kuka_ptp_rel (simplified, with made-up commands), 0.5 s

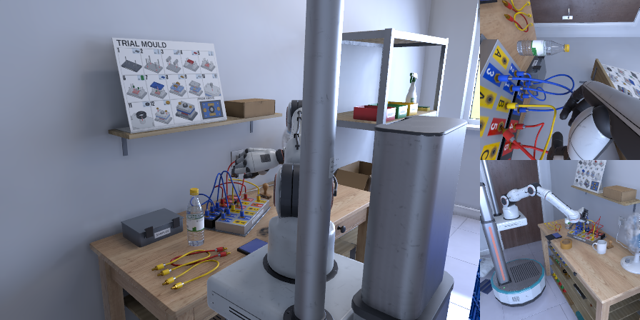R joints 57 64 59 -75 -101 32, 672 -457 184, 84 -1 -55, 17 95 25, 16, tips 24 40 155, 24 93 157, 9 61 105, -14 57 94, -30 56 84. Torso joints 554. Base. Camera -335 634 641, 65 -71 -25, -74 -68 0

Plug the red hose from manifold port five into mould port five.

PTP_REL {A1 -0.39, A2 -7.26, A3 12.33, A4 -3.67, A5 18.06, A6 2.05}
